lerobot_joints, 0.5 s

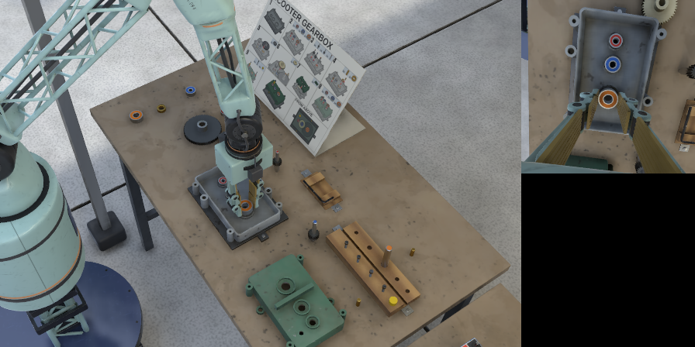R joints 27 40 130 1 10 62, 540 -264 58, 0 0 -100, 100 0 0, 39. Torso joints 155. Camera 6 -1146 1547, 33 50 -80, 84 -55 0
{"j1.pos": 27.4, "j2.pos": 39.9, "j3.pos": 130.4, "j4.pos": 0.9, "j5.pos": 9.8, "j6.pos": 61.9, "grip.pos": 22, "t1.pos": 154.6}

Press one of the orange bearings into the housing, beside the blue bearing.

{"j1.pos": 27.5, "j2.pos": 41.1, "j3.pos": 130.4, "j4.pos": 1.3, "j5.pos": 8.7, "j6.pos": 61.5, "grip.pos": 28, "t1.pos": 154.5}
